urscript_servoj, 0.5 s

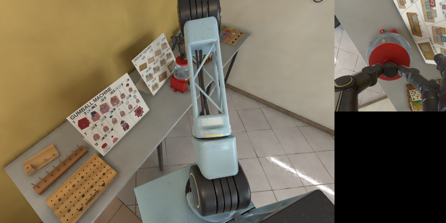R joints 13 49 -14 67 13 64 -31, 854 -289 282, 3 2 -100, 100 6 3, 24, tips 0 -25 175, 30 95 176, 0 23 177, -30 97 176. Torso joints 626. Base. Camera 9 175 919, 56 -23 -80, -38 -93 0
servoj([0.2315, 0.8572, -0.2360, 1.1611, 0.2264, 1.1248, -0.5380])
rq_move(214)
set_thumb([0.000, -0.025, 0.175])
set_index([0.030, 0.095, 0.176])
set_middle([0.000, 0.023, 0.177])
set_ring([-0.030, 0.097, 0.176])
set_torso([0.626])
set_base([0.000, 0.000, 0.0000])

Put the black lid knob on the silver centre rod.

servoj([0.1077, 0.8848, -0.4569, 1.1727, 0.3857, 1.1335, 0.2765])
rq_move(238)
set_thumb([0.000, -0.016, 0.172])
set_middle([0.000, 0.010, 0.173])
set_base([0.000, 0.000, -0.0002])
